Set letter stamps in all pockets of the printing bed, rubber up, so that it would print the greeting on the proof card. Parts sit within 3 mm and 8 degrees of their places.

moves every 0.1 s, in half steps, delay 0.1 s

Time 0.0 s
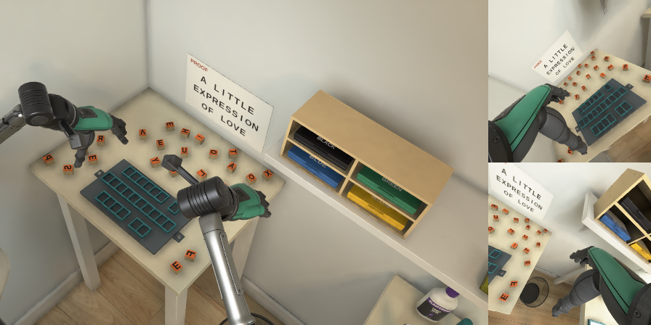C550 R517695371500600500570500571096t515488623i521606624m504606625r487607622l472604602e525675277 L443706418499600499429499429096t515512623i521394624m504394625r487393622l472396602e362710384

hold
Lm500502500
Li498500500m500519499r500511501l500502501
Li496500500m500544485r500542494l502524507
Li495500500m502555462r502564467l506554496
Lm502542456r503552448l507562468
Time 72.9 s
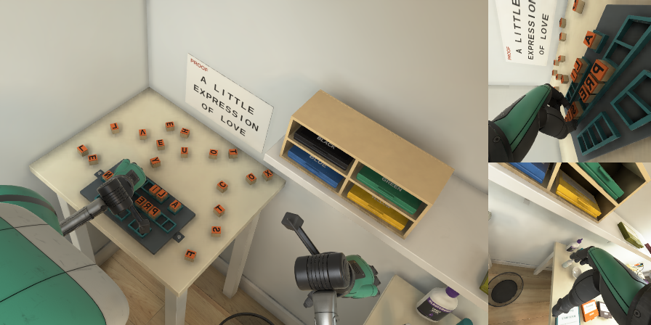C550 R566695339500600500587500549096t515488623i521606624m504606625r487607622l472604602e548675246 L449755429451580534442499419009t514469624i515435625m507455562r490457555l478458551e391729344

hold
Lt501492498i501508498
L500502500t500499500i500501500
Lt500501500i500499500
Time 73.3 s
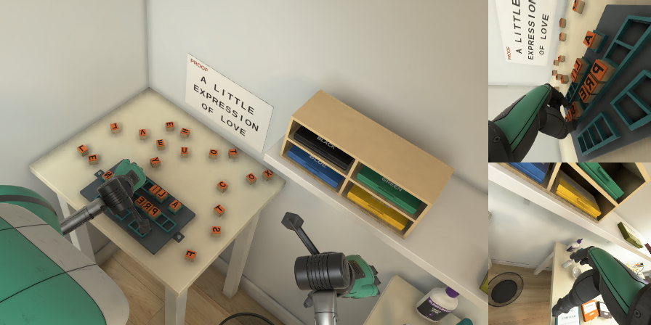C550 R566694339500600500587500549096t515488623i521606624m504606625r487607622l472604602e548675246 L449755429451581534442499419010t514470624i515435625m507455562r490457555l478458551e390729344

L500500500t500501500i500498500
L500494500t500502500i500498500
L500486500t500502500i500498500
L500478500t500504500i500497500
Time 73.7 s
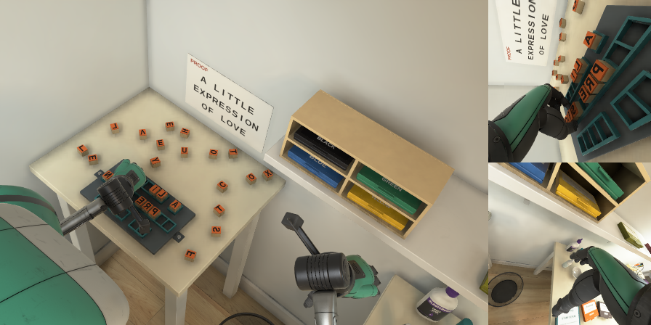C550 R566695339500600500587500549096t515488623i521606624m504606625r487607622l472604602e548675246 L449755429451581534442499419013t514471624i515432625m507455562r490457555l478458551e391729344

L499472502500498500500t501505500m500501504r500502504l501502502
L492472509497490498500m500502507l500501503
L482476519496478492500m500502508r500502507l501502506
L467486538493458486500m499501507l500500504
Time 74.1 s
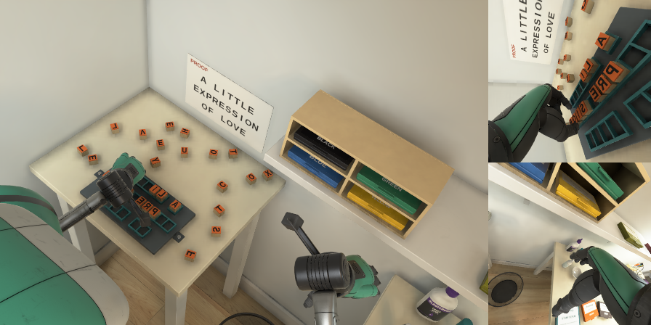C550 R566694339500600500587500549096t515488623i521606624m504606625r487607622l472604602e548675246 L448749430451582531445499416018t514476624i515430625m507457567r490459559l478459553e392729345

L449494557491440477500m499500505r500500503l500500502
L435498572492424468500m500500502r500500502l500500502
L424504577495414465500m500499502r500500502e572510544
L425510572499416466500r500500502e562502544
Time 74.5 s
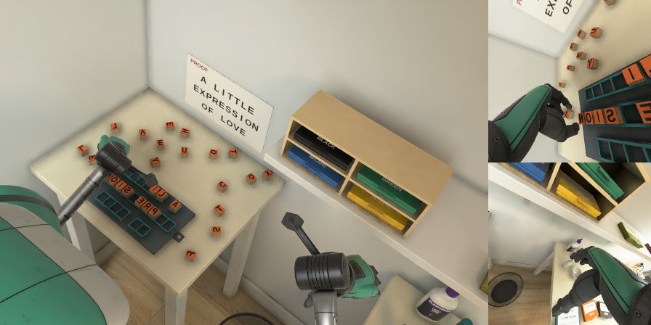C550 R566695339500600500587500549096t515488623i521606624m504606625r487607622l472604602e548675246 L435749442462592501496499400018t515477624i515429625m506457573r490459564l478460558e407733352

L434516562503426471500r500500502l501500501
L452520542505446479500
L469518528505466489500
L487512513505484496500l500501501
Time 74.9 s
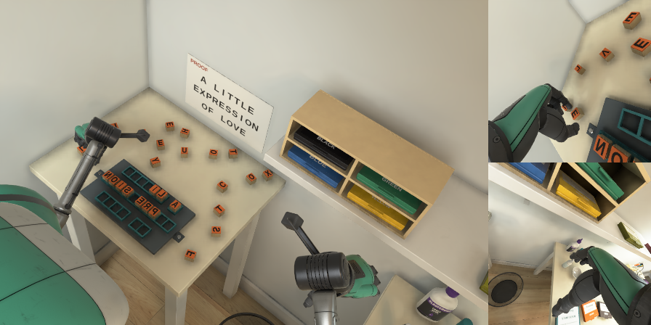C550 R566695339500600500587500549096t515488623i521606624m504606625r487607622l472604602e548674246 L426753452479597490535498406019t515477624i515429625m506457574r490459566l479460559e416733358

L495504504
hold
hold
L500506500t501498500i500502500
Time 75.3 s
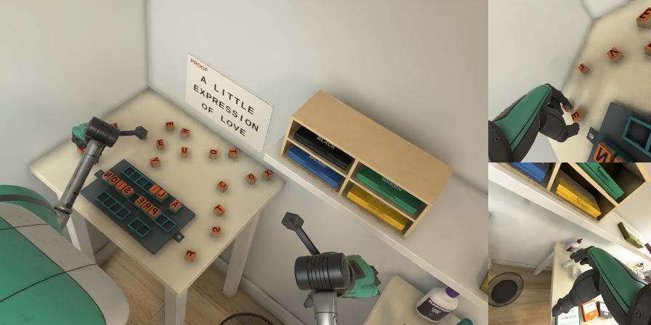C550 R566695339500600500587500549096t515488623i521606624m504606625r487607622l472604602e548674246 L425754452480598491537499407019t515477624i515429625m506457574r490459566l478461560e416733358

L499512502t501495500i500504500
L499516502i500504500
L498516499t500496500i500504500
L500512500t500496500i500504500e489500498
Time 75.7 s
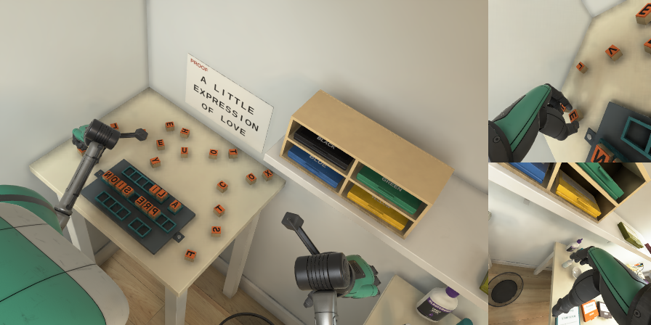C550 R566695339500600500587500549096t515488623i521606624m504606625r487607622l472604602e548674246 L425757452480598491537499407012t515472624i515433625m506457574r490459566l478461560e416733357

L500506500i500504500e484498502
Lt500497500i500505500e489498502
Lt499497500i500505500
Lt499500500i500501500
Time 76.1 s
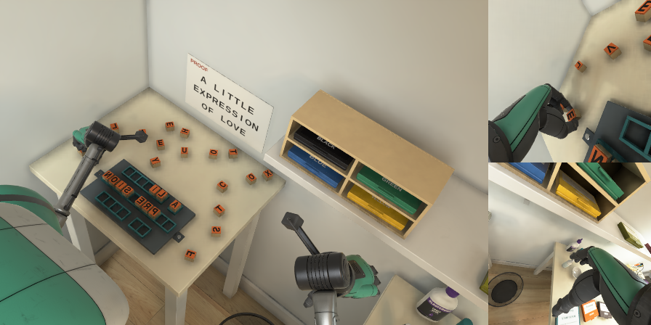C550 R566694339500600500587500549096t515488623i521606624m504606625r487607622l472604602e548674246 L425757452480598491537500407008t515469624i515437626m506456574r490459566l478461560e414733357

Lt501494498i501506498m500500499r500500499l500500499
L500494500t502489496i502511496m500500497r500500497l501500497
L500488500t502486495i502513495
L500476500i502512496m500500497r500500497l501499497
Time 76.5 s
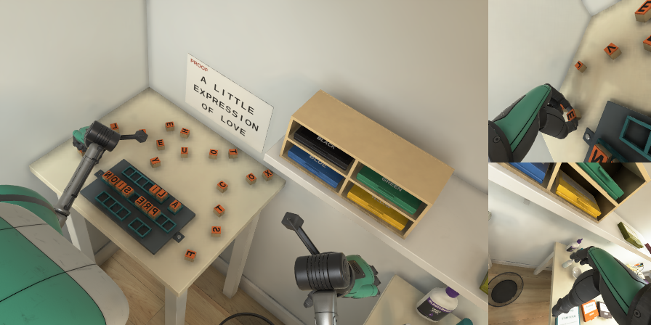C550 R566695339500600500587500549096t515488623i521606624m504606625r487607622l472604602e548674246 L425756452480598491537499407006t516468624i516438625m506456572r490459564l479461557e414733357

L501468498500502500500t501486496i502512496m500500497r500500497l501499497
L507464493500508500500m500500497
L515466486500520500500m500500497r500500497l500500498
L531468472500540500500m500500497l500500498
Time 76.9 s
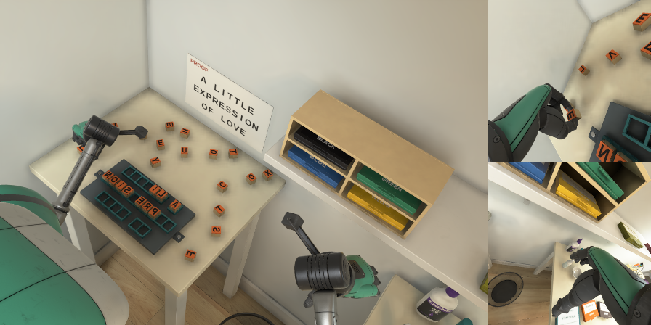C550 R566695339500600500587500549096t515488623i521606624m504606625r487607622l472604602e548674246 L426750451479598493531500405006t515468624i516438625m506456568r490460560l479460554e413732358

L544474460500560500500m500500497r500499497l500500498e450500471
L559484448498576499500e434496462
L568494439498586499500m500500497r500499498l500499498e434492458
L570498436499590497500e439488459
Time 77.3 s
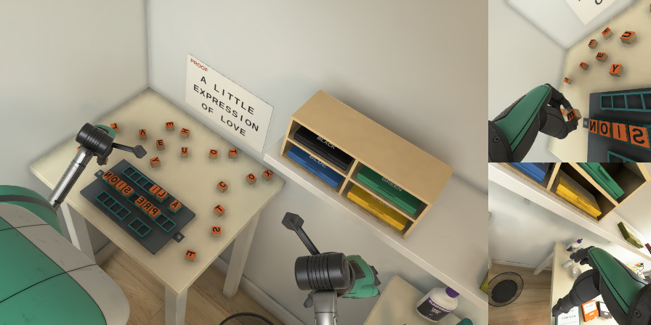C550 R566694339500600500587500549096t515488623i521606624m504606625r487607622l472604602e548674246 L438746442478598503481499402006t515468624i516438625m506456565r490459558l479460552e402732351

L570502436499590497500m500499498r499499498
L569502438498592499500
L569500438498592499500
L568500439498592499500
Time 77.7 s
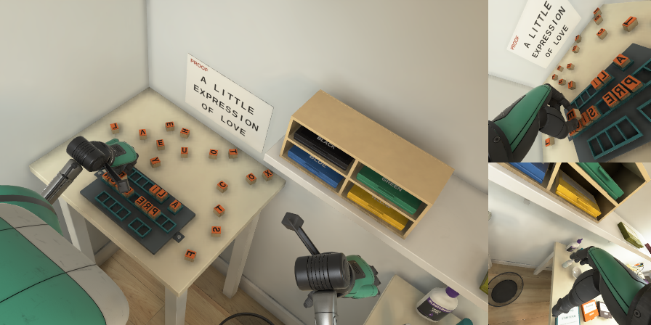C550 R566695339500600500587500549096t515488623i521606624m504606625r487607622l472604602e548675246 L452746429484598515426498433006t515468624i516438625m506455563r490458556l478459551e390728347

L568500439499592497500
L568500439498592499500
L568500439497592498500e487480551
L566502441497592498500e500482560
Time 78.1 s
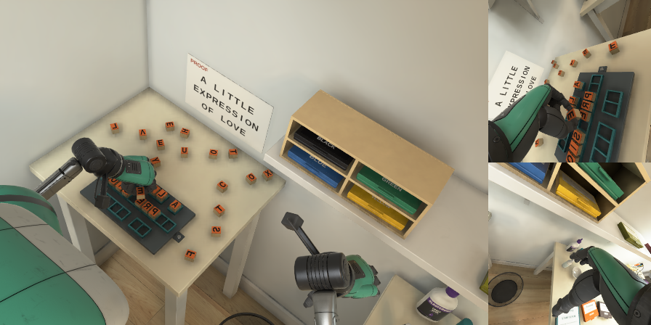C550 R566694339500600500587500549096t515488623i521606624m504606625r487607622l472604602e548675246 L466746417497598521400498492006t515468624i516438625m506455563r490458556l478459551e384723355

L565502443498590499500e513482567
L559504448498582499500
L551508457498570499500
L537518470498552499500
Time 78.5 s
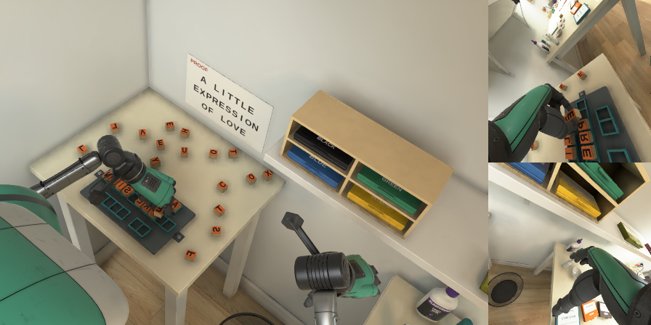C550 R566695339500600500587500549096t515488623i521606624m504606625r487607622l472604602e548674246 L479747406509598518412499548006t515468624i516438625m506455563r490458556l478459551e387719368

L525524481498532499500
L511518491498516499500
hold
hold
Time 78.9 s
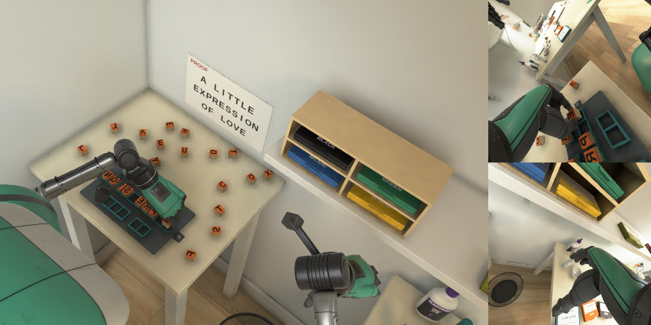C550 R566695339500600500587500549096t515488623i521606624m504606625r487607622l472604602e548674246 L482751403512598516421499561006t515468624i516438625m506455563r490458556l478459551e390719371

hold
L500504500500498500500t502487496r500499500l500499500
L500508500500496500500
L500510500
L500508500
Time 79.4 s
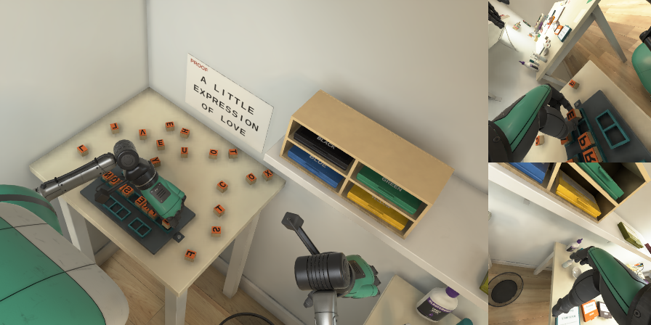C550 R566695339500600500587500549096t515488623i521606624m504606625r487607622l472604602e548674246 L482752403512598516420500559006t516468624i516438625m506455563r490457556l478458551e389719371

L500508500
L500508500
L500508500
L498508499
